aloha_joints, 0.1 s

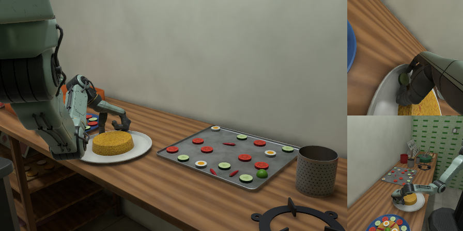R joints -37 41 72 -40 -104 50, 672 286 10, -10 -18 -98, 86 -51 0, 29, tips 22 23 129, 22 89 130, 8 52 89, -13 48 79. Torso joints 523. Base. Camera -354 -586 547, 82 47 -33, 49 -87 -4
[-0.642, 0.720, 1.262, -0.694, -1.810, 0.871, 0.25, 0.022, 0.023, 0.129, 0.022, 0.089, 0.130, 0.008, 0.052, 0.089, -0.013, 0.048, 0.079, 0.523, 0.000, 0.000, 0.000]

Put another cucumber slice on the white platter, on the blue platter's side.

[-0.640, 0.725, 1.297, -0.696, -1.830, 0.830, 0.25, 0.022, 0.023, 0.129, 0.022, 0.089, 0.130, 0.008, 0.053, 0.089, -0.013, 0.048, 0.079, 0.523, 0.000, 0.000, 0.000]
